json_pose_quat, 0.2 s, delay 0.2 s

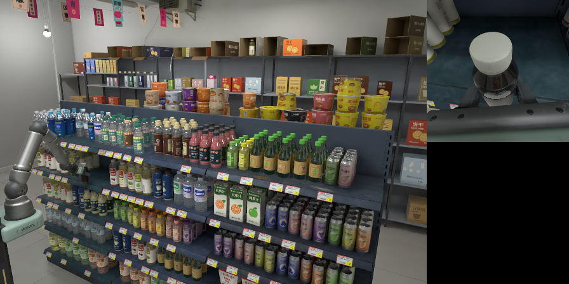R 596 116 76, 79 17 -59, 20 -98 0, 53. Base. Camera -850 -1835 896, 84 48 -25, 50 -87 0
{"arm": {"position": [0.596, 0.116, 0.076], "rotation": [0.048, -0.886, -0.091, -0.451], "gripper": 0.053}, "base": [0.000, 0.000, 0.000]}

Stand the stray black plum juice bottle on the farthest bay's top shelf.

{"arm": {"position": [0.528, 0.069, 0.104], "rotation": [0.029, -0.889, -0.054, -0.454], "gripper": 0.049}}
